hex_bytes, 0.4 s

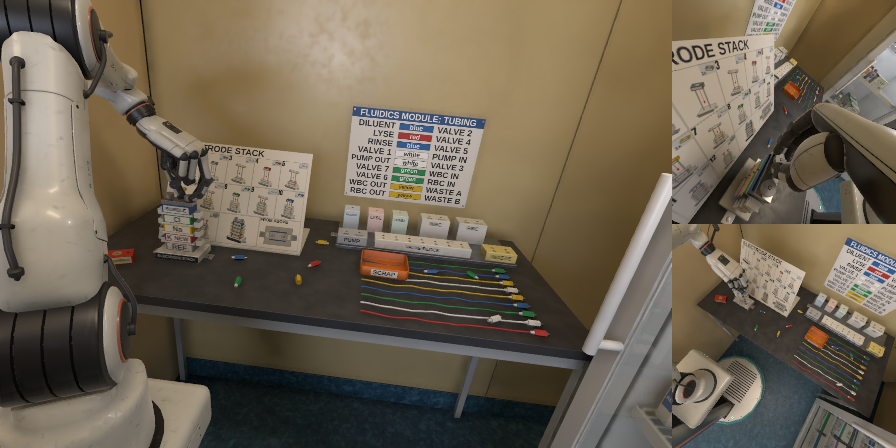R -352 319 874, 0 100 2, 100 0 -2, 12, tips 23 50 176, 34 83 178, 8 84 178, -14 61 80, -31 59 73. Base. Camera 500, 3 39 92, 100 -9 0

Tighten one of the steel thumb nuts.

80281D7FF7E97D7A20FFF800800800800800800800800800800800800800800800800800800
